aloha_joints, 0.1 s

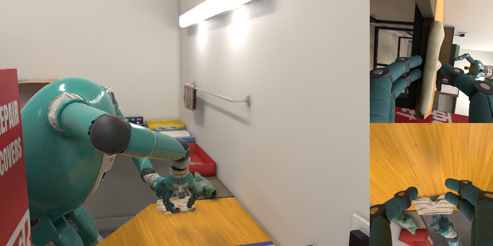R joints 80 82 -75 123 -90 51 49, 408 -186 785, 2 39 -92, -99 -12 -8, 40, tips 0 -29 146, 12 28 147, -12 28 146. L joints 28 55 -57 108 -142 -17 -4, 377 63 705, 50 -85 -14, 8 -12 99, 27, tips 0 23 145, 12 -22 147, -12 -22 147. Torso joints 410. Base. Camera 410 -1317 1276, 1 98 -18, 100 -1 0
[0.485, 0.968, -1.002, 1.893, -2.476, -0.299, -0.076, 0.22, 0.000, 0.023, 0.145, 0.012, -0.022, 0.147, -0.012, -0.022, 0.147, 1.402, 1.437, -1.310, 2.154, -1.563, 0.886, 0.853, 0.32, 0.000, -0.029, 0.146, 0.012, 0.028, 0.147, -0.012, 0.028, 0.146, 0.410, 0.000, 0.000, 0.000]

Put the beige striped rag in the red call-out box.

[0.494, 0.964, -1.010, 1.895, -2.445, -0.294, -0.105, 0.22, 0.000, 0.023, 0.145, 0.012, -0.022, 0.147, -0.012, -0.022, 0.147, 1.404, 1.439, -1.308, 2.156, -1.562, 0.887, 0.854, 0.32, 0.000, -0.029, 0.145, 0.012, 0.028, 0.147, -0.012, 0.028, 0.146, 0.410, 0.000, 0.000, 0.000]
